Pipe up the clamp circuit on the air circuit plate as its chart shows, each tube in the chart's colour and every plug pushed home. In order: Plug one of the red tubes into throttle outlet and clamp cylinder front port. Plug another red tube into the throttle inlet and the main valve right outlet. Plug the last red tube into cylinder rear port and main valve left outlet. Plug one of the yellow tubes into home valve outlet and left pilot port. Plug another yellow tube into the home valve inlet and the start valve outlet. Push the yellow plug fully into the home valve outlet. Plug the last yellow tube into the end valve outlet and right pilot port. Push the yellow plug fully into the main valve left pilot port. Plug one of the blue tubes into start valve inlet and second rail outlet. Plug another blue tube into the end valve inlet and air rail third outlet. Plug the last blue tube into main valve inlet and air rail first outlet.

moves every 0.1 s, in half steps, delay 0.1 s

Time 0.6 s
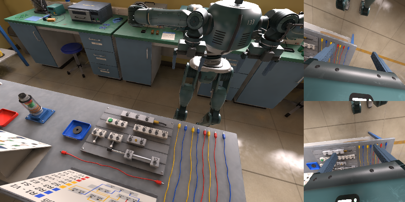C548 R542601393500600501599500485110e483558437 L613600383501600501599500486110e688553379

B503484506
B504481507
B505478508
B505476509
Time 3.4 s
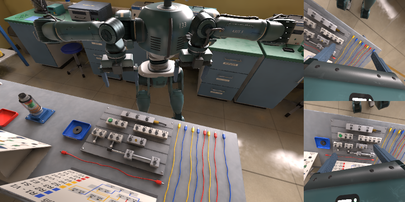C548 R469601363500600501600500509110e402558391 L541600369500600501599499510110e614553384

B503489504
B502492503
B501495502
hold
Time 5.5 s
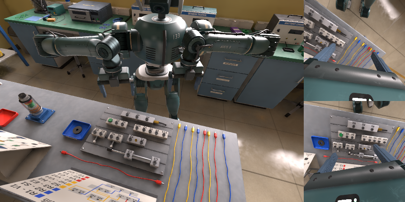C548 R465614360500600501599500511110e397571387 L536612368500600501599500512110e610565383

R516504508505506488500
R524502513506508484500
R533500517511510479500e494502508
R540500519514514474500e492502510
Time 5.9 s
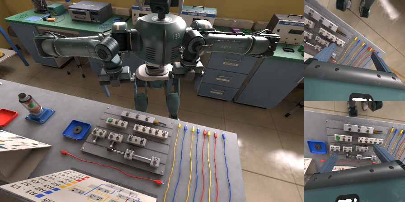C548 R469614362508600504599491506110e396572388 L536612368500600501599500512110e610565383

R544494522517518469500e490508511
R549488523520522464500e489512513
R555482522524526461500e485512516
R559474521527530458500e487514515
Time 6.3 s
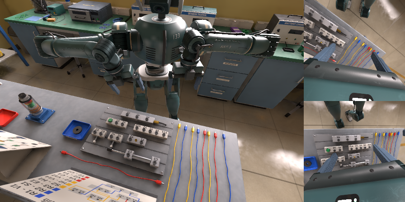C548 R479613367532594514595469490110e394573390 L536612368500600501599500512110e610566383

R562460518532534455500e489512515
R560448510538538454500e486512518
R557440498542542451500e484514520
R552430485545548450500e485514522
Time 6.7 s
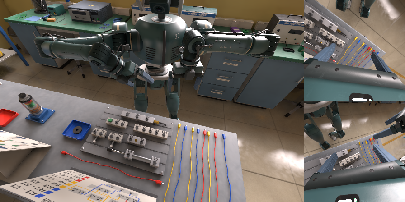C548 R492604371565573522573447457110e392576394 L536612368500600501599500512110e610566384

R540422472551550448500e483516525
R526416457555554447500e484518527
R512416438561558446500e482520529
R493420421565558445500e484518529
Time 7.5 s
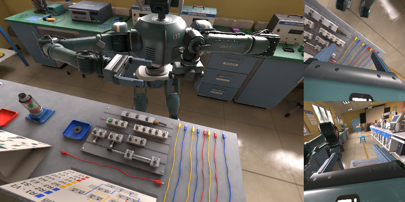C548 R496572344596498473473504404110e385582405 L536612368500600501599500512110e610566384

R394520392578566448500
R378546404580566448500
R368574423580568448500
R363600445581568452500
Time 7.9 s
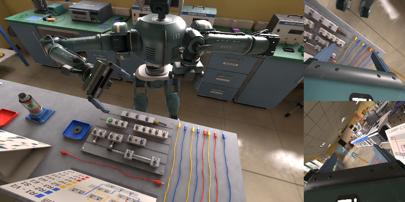C548 R473576320567495426449569449110e382585413 L536612368500600501599500512110e610566384

R366616473579568454500
R373630504578568458500
R382634533577566463500
R393620553571564468500
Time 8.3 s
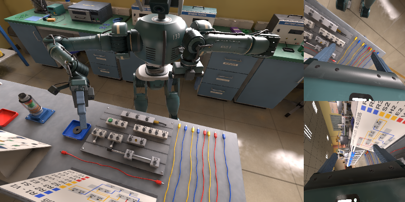C548 R444601314526532409473593524110e380587421 L536612368500600501599500512110e610566384

R407588560558560478500
R417548557546556487500
R424522553537550493500
R435512553536542497500
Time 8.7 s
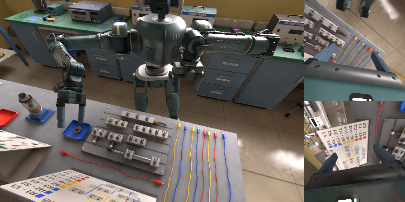C548 R422621327496568427512573567110e380588426 L536612368500600501599500512110e610566384

R444512557539534499500
R455514562543526500500
R464512564543520498500
R474506564540516496500
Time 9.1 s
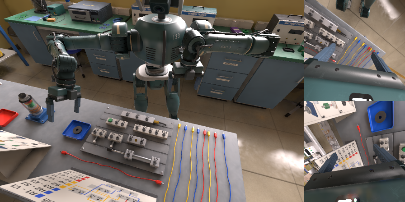C548 R409625340481587454534550580110e379588427 L536612368500600501599500512110e610566384

R480500562538512497500
R487496557534508498500
R489494550532506496500
R492490545528504495500
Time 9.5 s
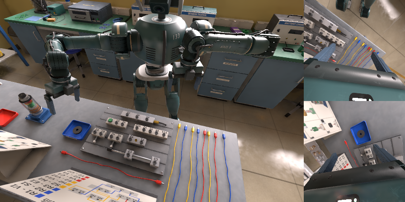C548 R405625354480597483543524587110e379587427 L536612368500600501599500512110e610566384

R495490540524502496500
R495490532520502497500
R496492526516502496500
R498494519512500497500
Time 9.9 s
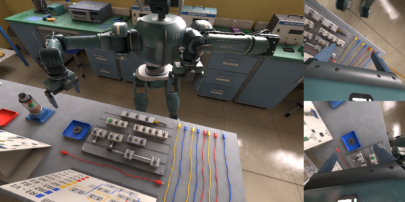C548 R404623363483599502546506589110e380587426 L536612368500600501599500512110e610566384

R499496513
R499498504502500500500
hold
R500500500
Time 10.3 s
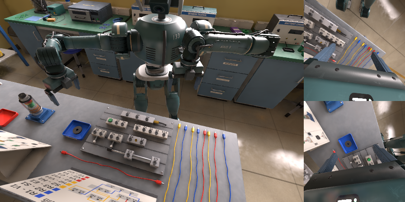C548 R403622366485599507546500589110e380587427 L536612368500600501599500512110e610566384

hold
hold
R498508490501498506460
R495518479503494512460
R491532461506488517460
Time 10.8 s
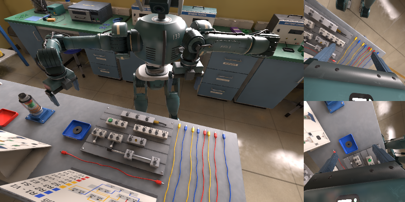C548 R403623365482598508545501589100e380587426 L536612368500600501599500512110e610566384

R485544448506484523460
R483552438507482527460
R482554436507480529460
R484552434505480530467
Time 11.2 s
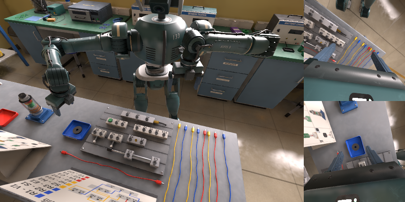C548 R399633353463593510533503594064e382587414 L536612368500600501599500512110e610566384

R484552434505480530500
R482552434507480529500
R482552434507480529500
R484550434505480530500e536510438
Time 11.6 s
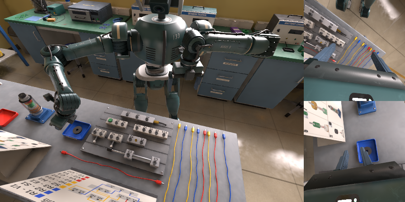C548 R395645339443582508518503598036e388590399 L536612368500600501599499512110e610566384

R486550435505480528500e539514441
R487550439504482526500
R488556451503484522500
R492556467501490514500
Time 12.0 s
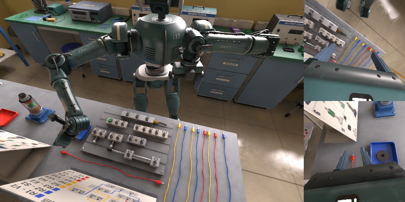C548 R392657325427568502504500600036e396594386 L536612368500600501599499512110e610566384

R496554483502494508500
R499544494
R500528498
R500512500
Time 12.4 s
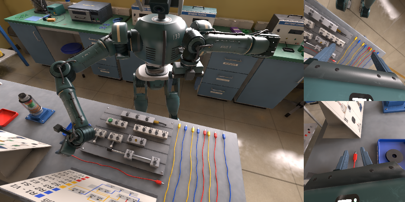C548 R391667322423564500500499600036e402599381 L536612368500600501599500512110e610566384

R500504500
hold
hold
R500504498500502500490
R501510498
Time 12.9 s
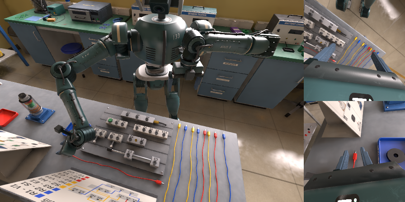C548 R391668322423564500500499600036e402600381 L536612368500600501599500512110e610566384

R501520496498502499500
R501526496498504499500
R501526496
R501524498
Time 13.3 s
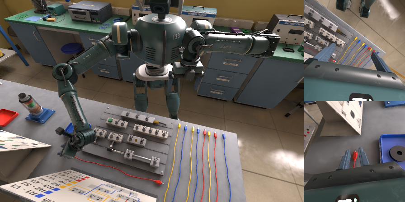C548 R391672321423564501502500600026e404602379 L536612368500600501599500512110e610566384

R502518500
R500508500
hold
R500502500
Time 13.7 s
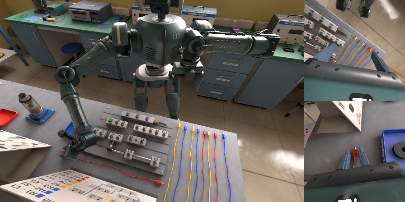C548 R392676321423564502502500600026e405604378 L536612368500600501599500512110e610566384

R500502500500500500474
R500500500
hold
hold
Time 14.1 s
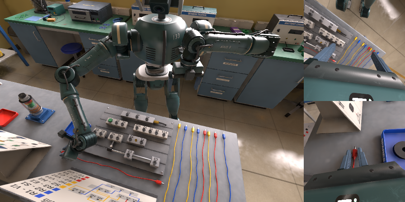C548 R392676321423564502502500600017e405604378 L536612368500600501599500512110e610566384

hold
hold
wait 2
R500488500
R500472500500502498500
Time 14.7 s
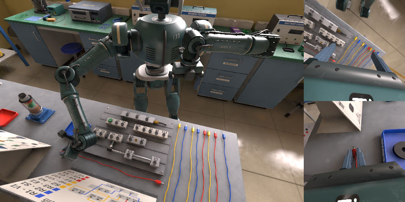C548 R392676321423564502502500600013e405604378 L536612368500600501599500512110e610566384

R504452501497504495500
R511438502493506489500e479466513
R515432503488512482500e474458519
R519430502484516475500e473466523
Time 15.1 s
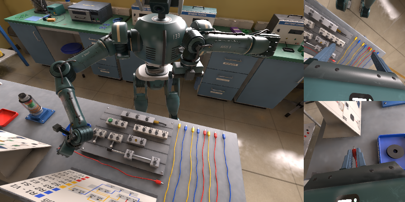C548 R393665321428569501506504600013e402599381 L536612368500600501599500512110e610565383

R521428501485516473500e475474525
R523428501485516473500e479470522
R523430501483518473500
R523428501483518473500
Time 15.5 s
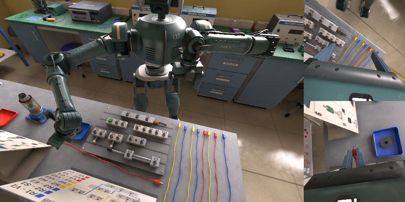C548 R398649321444583500521514597013e396592386 L536612368500600501599500512110e610566384

R523428501483516473500
R525428500483516473500
R525428500483516471500
R523426501483516471500
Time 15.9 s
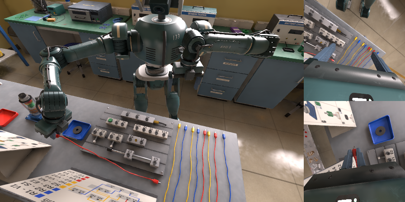C548 R404632321462592494537521591013e392587391 L536612368500600501599500512110e610566384

R524426498483516473500
R524426498483516473500
R524426498483518471500
R524424498483518471500
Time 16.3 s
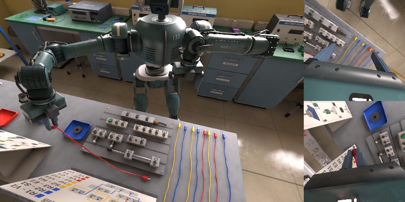C548 R409616321481597485552523582013e390584394 L536612368500600501599500512110e610566384

R527426500483516473500e496480509
R531426501483516473500
R540428503483516473500
R544428504483516473500 L498502499500500500460
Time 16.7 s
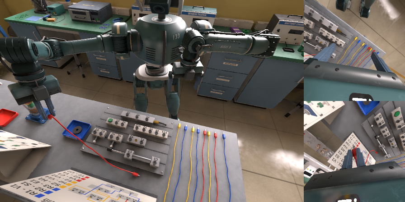C548 R416599321499596473568521571013e390581396 L536612368500600501599500512110e610566384

R546428503483516473500 L487508497496504501460
R546428503483516471500 L474518494492508502460
R544430504483516471500 L450532489486516503460
R543430506483514473500 L431544486481522505465
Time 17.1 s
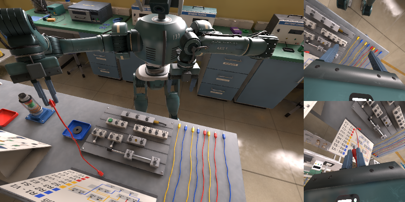C548 R426583322514590460580514559013e390578396 L532615367499600497600501507087e608566382

R541434509487512479500 L422550482477524508500
R540438511487512481500 L417552481475524508500
R538442513490510484500e502482501 L416554483475526508500
R533446519490508486500 L414552484475526508500
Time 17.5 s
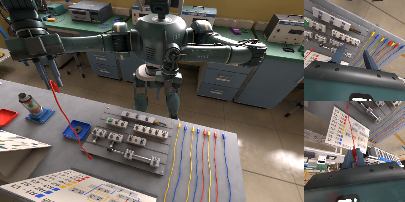C548 R435568324524582449587506549013e391576395 L514626364492598480599505488056e596570376

R532452523491506488500 L413552482475526508500e438520480
R530460530493506489500 L413552482475526508500e439520484
R525474543496504493500 L414552484475526508500
R524488556 L414552484475526508500
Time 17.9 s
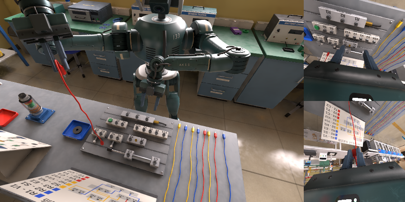C548 R442558330528577443589501545013e391572396 L495638360482592465594506467056e582575371

R519496563500500498500 L414550484475526508500
R518500566 L416550483477526508500
R518500566 L418550485477526508500e438536501
R517500562 L422546486477522508500e445530503
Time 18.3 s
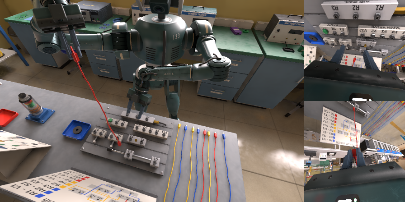C548 R446558344529576442590500544013e389572400 L476650357469583455585504448056e568584369

R511500547 L442534489483516506500
R507500527 L463522492489512505500
R505500513 L482510494
hold
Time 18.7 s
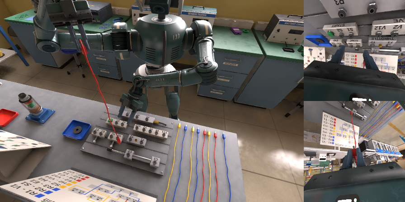C548 R449557353529576442590500544013e388572402 L465656355460577450578500438056e558589370

hold
hold
hold
hold
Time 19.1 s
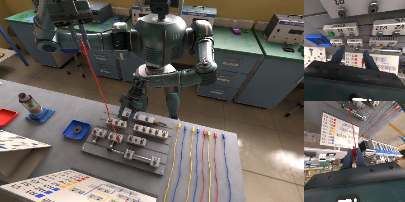C548 R449558353529576442590500544013e388572402 L465657355460577450578500438056e558590370

hold
hold
hold
hold
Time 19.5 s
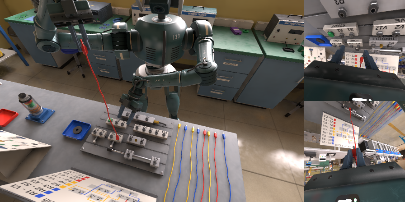C548 R449558353529576442590500544013e388572402 L465657355460577450578500438056e558590370

hold
hold
hold
hold
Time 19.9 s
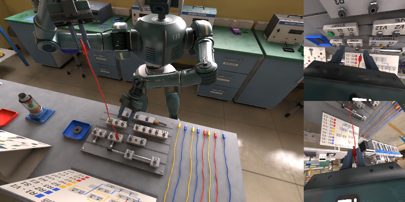C548 R449558353529576442590500544013e388572402 L465657355460577450578500438056e558590370

hold
hold
hold
hold
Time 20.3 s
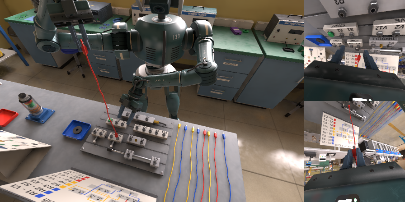C548 R449558353529576442590500544013e388572402 L465657355460577450578500438056e558590370

hold
hold
hold
hold
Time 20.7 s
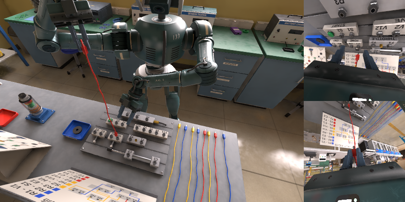C548 R449558353529576442590500544013e388572402 L465657355460577450578500438056e558590370

hold
hold
hold
hold
